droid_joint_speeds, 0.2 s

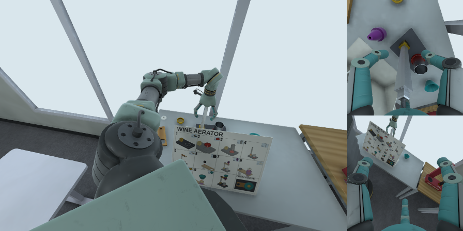R joints 10 63 32 125 -89 97 -139, 361 -295 438, 39 82 -42, 89 -46 -5, 142, tips 0 -82 147, 71 41 147, -71 41 147. L joints 62 64 -66 78 -133 104 25, 488 507 136, -1 0 -100, 69 73 -1, 80, tips 0 48 147, 42 -24 147, -42 -24 147. Torso joints 448. Base. Head 63 44. Camera 62 73 688, 32 64 -70, 89 -45 0

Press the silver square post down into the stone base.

[0.00, 0.00, 0.00, 0.00, 0.00, 0.00, 0.00, 0.00, 0.000, 0.000, 0.000, 0.000, 0.000, 0.000, 0.000, 0.000, 0.000, -0.06, -0.02, 0.01, -0.02, 0.01, -0.07, 0.03, 0.43, 0.000, 0.000, 0.000, 0.000, 0.000, 0.000, 0.000, 0.000, 0.000, 0.000, 0.000, 0.000, 0.00, 0.00, 0.00]
